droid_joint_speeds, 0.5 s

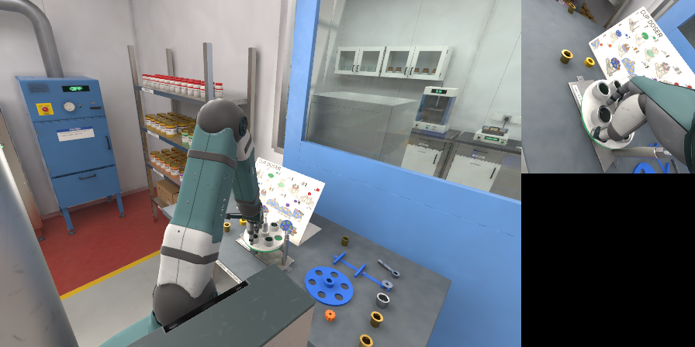R joints 55 24 129 -10 -3, 342 -386 110, -2 -2 -100, 60 -80 0, 37, tips 15 11 124, 15 82 126, 7 43 71. Torso joints 718. Base. Camera -281 113 729, 71 -58 -40, -62 -78 5

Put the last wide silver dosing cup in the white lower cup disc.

[0.00, -0.03, 0.00, 0.03, 0.00, 0.62, 0.000, 0.002, 0.000, 0.000, 0.000, 0.000, 0.000, 0.000, 0.000, 0.000, 0.000, 0.000, 0.000]
